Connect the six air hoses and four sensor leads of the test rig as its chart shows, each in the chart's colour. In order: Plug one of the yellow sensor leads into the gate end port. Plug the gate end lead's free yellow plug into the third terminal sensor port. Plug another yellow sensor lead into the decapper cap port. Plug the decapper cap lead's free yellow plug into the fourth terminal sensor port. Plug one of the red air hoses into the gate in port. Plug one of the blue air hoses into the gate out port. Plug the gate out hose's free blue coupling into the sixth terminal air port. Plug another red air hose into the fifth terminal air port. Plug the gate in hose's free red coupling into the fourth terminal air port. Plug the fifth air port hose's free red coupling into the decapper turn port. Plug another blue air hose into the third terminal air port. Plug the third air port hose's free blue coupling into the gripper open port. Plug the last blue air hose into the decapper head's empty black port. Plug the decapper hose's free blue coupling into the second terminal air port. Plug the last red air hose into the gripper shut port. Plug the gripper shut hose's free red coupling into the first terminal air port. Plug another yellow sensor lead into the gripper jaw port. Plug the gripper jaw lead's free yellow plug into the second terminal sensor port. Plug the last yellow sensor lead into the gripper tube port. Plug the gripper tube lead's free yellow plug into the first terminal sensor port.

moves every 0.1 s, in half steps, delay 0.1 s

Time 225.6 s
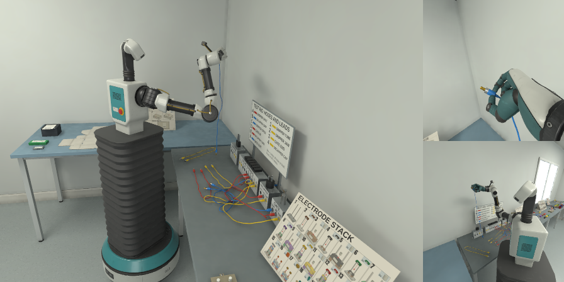C521 R506531712474539588570444545001t519534606i519557607m506545562r490543555l478542551e498604633

R494498500
R490508496494504498500
R486520489488510498500
R477540479478518497500
R475558469470526497500t500510495i502490494
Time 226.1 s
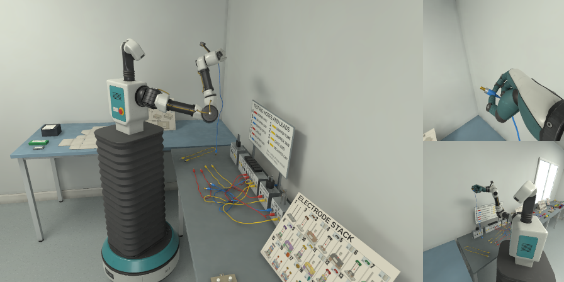C521 R504536710479545587572447545001t519534606i519557607m506545562r490543555l478542551e498604628

R481578463464534499500t501512493i503488492
R495588462462540501500t501515492i503486491
R517594465462542505500t501517491i503485490
R537596469466544509500t501518489i504483488
R555594472472544513500t502520488i504481486
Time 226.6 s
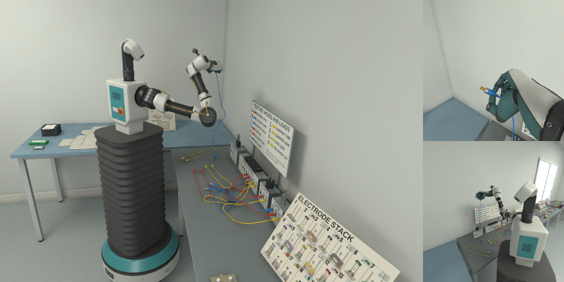C521 R508561699505570571588463530000t519535605i519557607m506545562r490543555l478542551e496606618

R561592472476544513500
R561590468480544511500t502521488i504480486
R557592466480544509500
R551594462482544507500
R545596462484544505500
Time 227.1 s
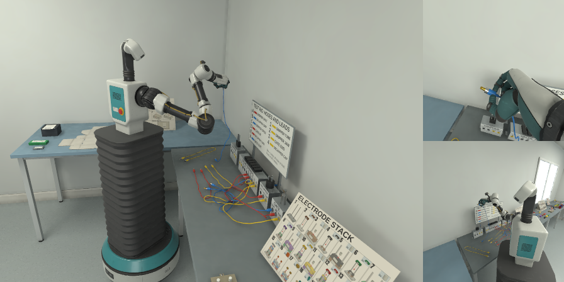C521 R522582691520580556596473505000t519536605i519557607m506545562r490543555l478542551e492617616

R538598457486544502500
R530600453488544502500
R520600445490546500500
R510602444492544498500
R500600442492542496500
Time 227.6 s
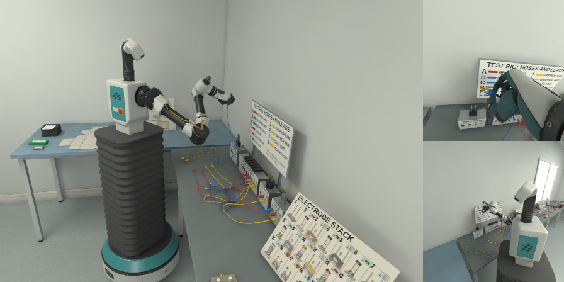C521 R530607677537585539592473471000t519536605i519557607m506545562r490543555l478542551e482630610

R494598442494540496500
R486598438496540496500
R484598437496538496500
R484598435496538496500t502518489i504481487
R486596432494538498500t502520488i504480486
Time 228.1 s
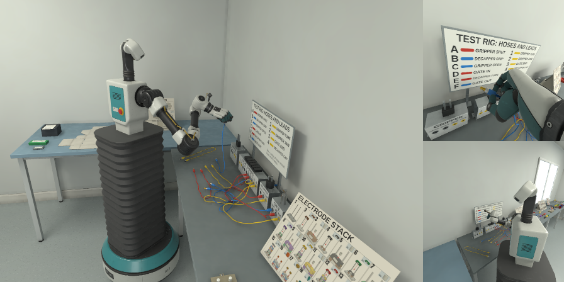C521 R528631661549584522577469445000t519536605i519557607m506545562r490543555l478542551e466641599

R486594432494538498500t502516491i504483489r500501500
R490594430494536498500t501513494i503486492
R494594432494536498500t501509497i502490495m500501499r500501499l501500499
R498594432492534498500t500509496m500501500l501500500
R502598434492534498500
